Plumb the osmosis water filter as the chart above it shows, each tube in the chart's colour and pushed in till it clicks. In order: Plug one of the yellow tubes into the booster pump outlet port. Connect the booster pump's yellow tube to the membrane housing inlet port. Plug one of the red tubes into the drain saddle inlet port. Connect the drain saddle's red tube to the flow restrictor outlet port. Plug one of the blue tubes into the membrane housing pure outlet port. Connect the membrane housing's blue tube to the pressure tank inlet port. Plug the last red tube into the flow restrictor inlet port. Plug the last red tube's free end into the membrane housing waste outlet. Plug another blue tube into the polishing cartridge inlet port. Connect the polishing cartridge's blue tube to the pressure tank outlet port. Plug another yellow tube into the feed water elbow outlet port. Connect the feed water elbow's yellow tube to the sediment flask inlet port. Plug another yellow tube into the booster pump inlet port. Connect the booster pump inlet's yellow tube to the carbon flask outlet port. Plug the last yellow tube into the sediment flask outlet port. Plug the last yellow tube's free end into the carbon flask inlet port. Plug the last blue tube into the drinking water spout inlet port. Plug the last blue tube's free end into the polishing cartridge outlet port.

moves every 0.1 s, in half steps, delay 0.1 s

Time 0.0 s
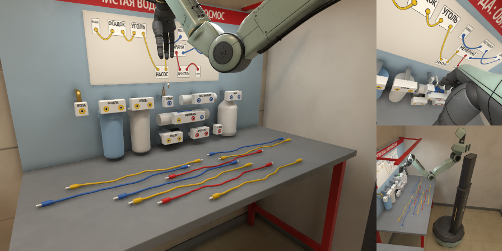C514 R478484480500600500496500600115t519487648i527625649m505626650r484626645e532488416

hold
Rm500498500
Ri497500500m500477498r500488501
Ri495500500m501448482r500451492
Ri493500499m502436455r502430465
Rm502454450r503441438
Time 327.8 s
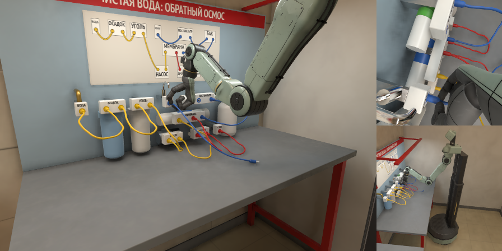C514 R482539511421561498558576529000t523543628i525569629m508552583r486549574e551523435

R525486491t500490502i498511501r500499506
R550478484503498499500t500496500i499504501m500500505
R566494479512492491500
R573518478522484480500t500501499i500499500
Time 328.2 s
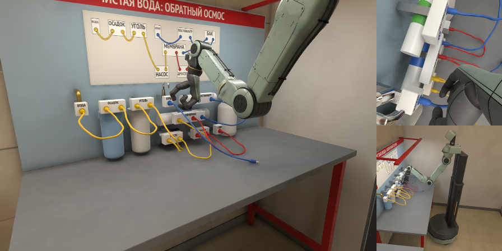C514 R490536508422562499559575531012t522534629i523578631m508552587r486548579e553525433

R580544478530476471500i500499500
R588562477533472461500
R596568475531468455500
R599568472527466451500
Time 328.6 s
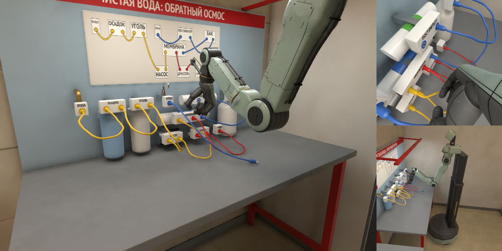C514 R509547503439579501565549558011t522535628i523578631m508553589r486548580e562532420

R602564471520468447500
R601560469514468446500
R602556467509468446500
R602552464506468444500
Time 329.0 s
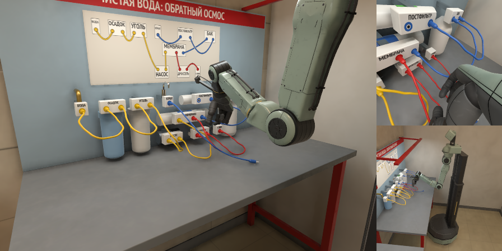C514 R533562497473596501560516579011t522535628i523578631m508553589r486548580e572537403

R601546461501468444500
R599540461497468443500
R594534462493470446500
R585534465491472450500
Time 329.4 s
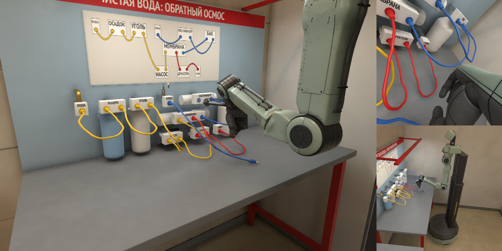C514 R557571488515599499540495591011t522535628i523578631m508553589r486548580e580538389

R570540468492476457500
R556548473494480465500
R535554482496488477500
R514552492499496490500
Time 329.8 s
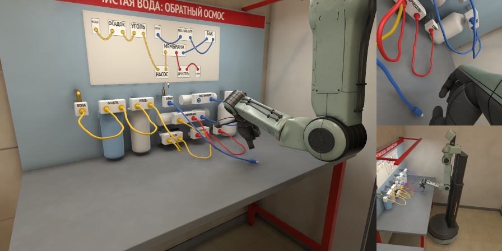C514 R573582482545589499521491597011t522535628i523578631m508553589r486548580e587537377

R502532496
R500510500500500500500
R500500500
hold
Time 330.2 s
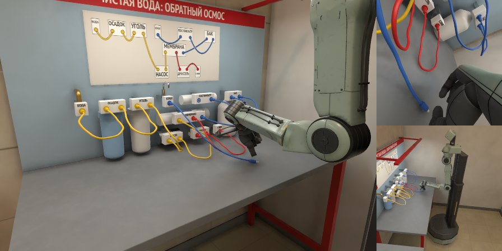C514 R574586481546589499521491597011t522535628i523578631m508553589r486548580e587537376

R500502500499502502500
R498514499502510505500
R498526499503520511500
R498536499502522513500
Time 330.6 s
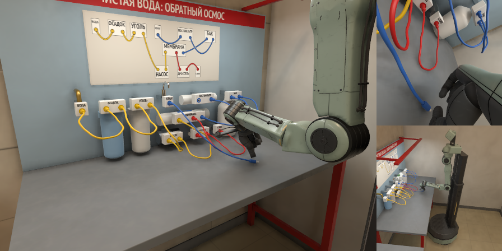C514 R573588481543590497526491596011t522535628i523578631m508553589r486548580e587537377

R498538499503522511500t500501500i500498500
R499538497501514507500t500504500i501495500
R499534497501506503500i501495500
R500520500t500504500i501495500
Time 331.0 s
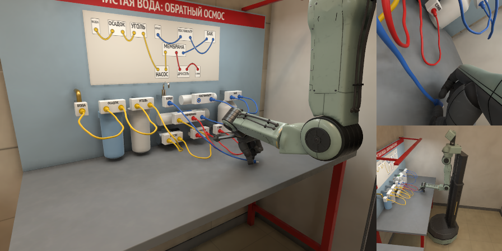C514 R573597480536593493539492592007t522537629i524574631m508553589r486548580e585537379

Ri500495500
Rt500499501i500498500
Rt501501499i501496498m500500499r500500499
Rt502507496i502492495m500500496r500500496
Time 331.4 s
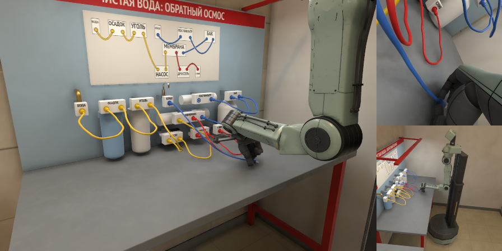C514 R573598481536593493540491591004t522539628i524571631m508553589r486548580e585537380

Rt502511495i502489494
Rm500500496r500500496
Ri502490496m500500496r500500497
R500498500t500505499i501493498m500500496r500500497
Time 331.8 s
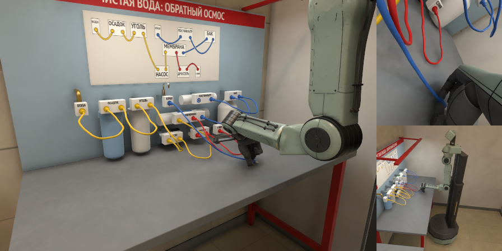C514 R573598481536593493540491591001t523541627i525570630m508553584r486549574e585537380

R500486500498500492500t500503500i501494498m500500496r500501497
R499470502497498480500i500495498m500500496r500501497
R492450507493492471500r500501497
R484438509486488467500i501494497m500500497r500501497
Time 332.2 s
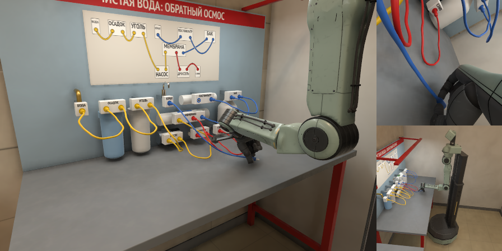C514 R573593481545589492537489592002t523540628i524570631m508553579r486550571e585538381

R474444515479480472500t500506497i501493496m500501497r500501497
R464456519472470480500t501507497i502492496r500501498
R459462525467460485500r500502498
R454464530466454488500t500504499i501494497
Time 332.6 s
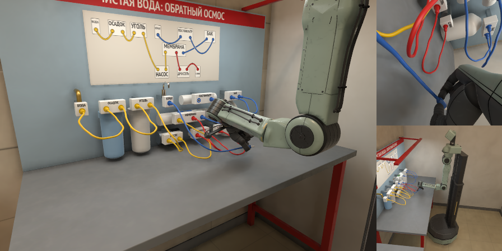C514 R567581484563577489517500598002t522540627i525569630m508554576r486551568e580538389

R455464532466452488500t500506498i501493496
R457462533469450485500t500507497i501492495
R459460533472448485500t501509496i502491495
R461460534473446483500t501510496i502490494
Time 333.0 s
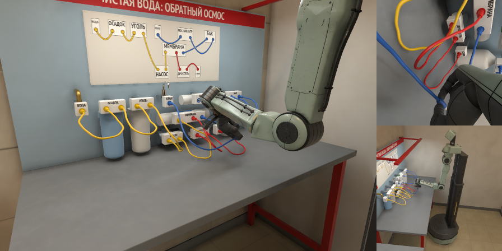C514 R557571493575566499477528593002t522541627i525569630m508554576r486552567e573537399

R463458534476446482500t501511496i502489494
R465458535478444481500
R467458535482444479500t501512495i502487493
R469458536485446478500
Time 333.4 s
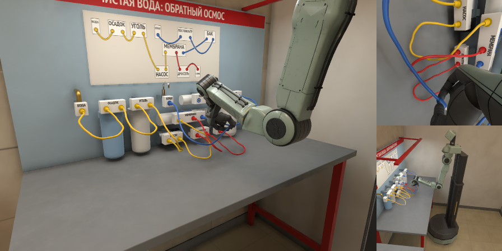C514 R550563500580557519450546574001t522541627i524569630m508554576r486552567e570537403

R467456535487444477500
R469458536488444475500
R469458536490446472500
R469458536493446471500
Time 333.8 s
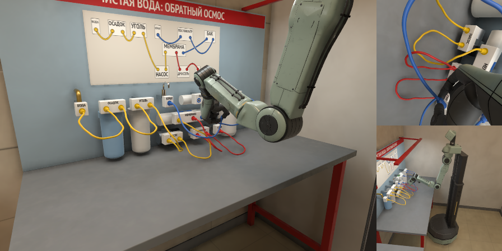C514 R543553510576545547435563543001t522541627i524569630m508554576r486552567e566536408

R469458536496446470500
R470460534496446470500
R469464536497450471500
R467468539501458473500
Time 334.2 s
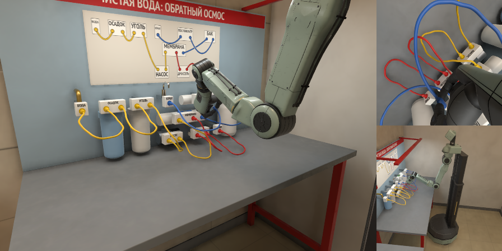C514 R534542520557530577441580512001t522541627i524569630m508554576r486552567e563534413

R461476547503468479500
R455482557501476485500
R459492558499486493500
R469496549
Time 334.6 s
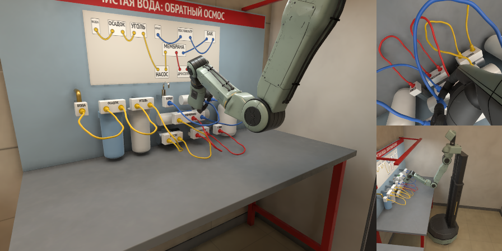C514 R525538531545523586450587502001t522541627i524569630m508554576r486552567e558532419

R483498527500498500500
hold
R501500498500500500500t501510496
R501500498t501506498i502492496
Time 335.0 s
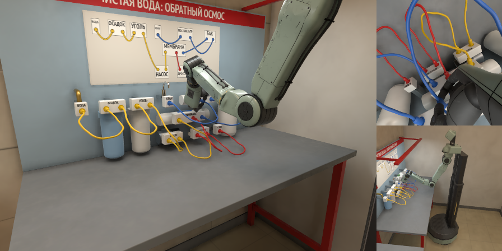C514 R522538536544523587451587502001t522541627i524569630m508554576r486552567e555529424

Rt500504499i501493497
R499502502
R497506501
R495506502
